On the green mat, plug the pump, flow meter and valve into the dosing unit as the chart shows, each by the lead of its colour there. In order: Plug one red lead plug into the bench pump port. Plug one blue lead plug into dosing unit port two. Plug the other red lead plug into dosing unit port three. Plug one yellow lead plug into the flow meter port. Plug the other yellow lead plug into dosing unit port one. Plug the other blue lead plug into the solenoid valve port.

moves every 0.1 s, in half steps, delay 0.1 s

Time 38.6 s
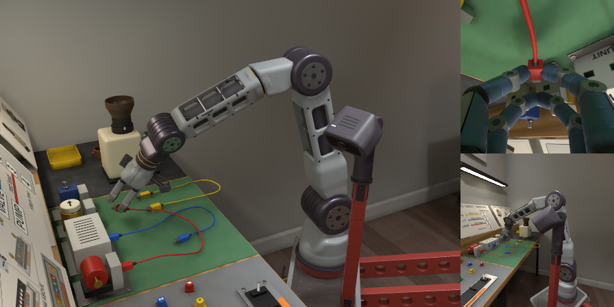C525 R427652521442581508486500401010t518486646i518512646m482505645r482496645e550573543

R515496471500462500500
R516498465500460500500
R517500461500460500500
R517500461500460500500
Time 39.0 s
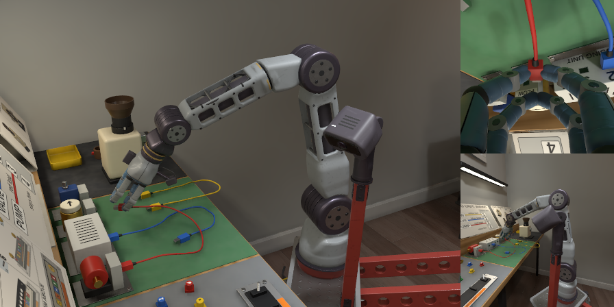C525 R430651514442581492513500401010t518486646i518512646m482505645r482496645e554572545

R515502462500460500500
R513502464500462500500
R504512466500468500500
R495520468500478500500
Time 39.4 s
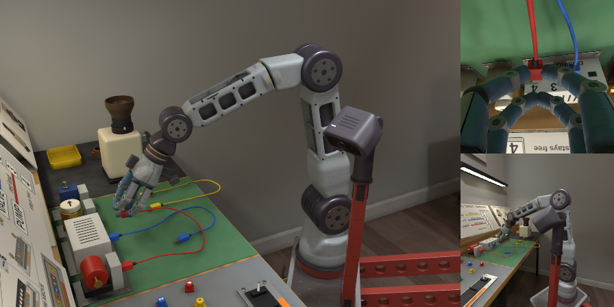C525 R433651507445581479536500407010t518486646i518512646m482505645r482496645e554572545

R484528474498488500500
R480530481
R484522490
hold
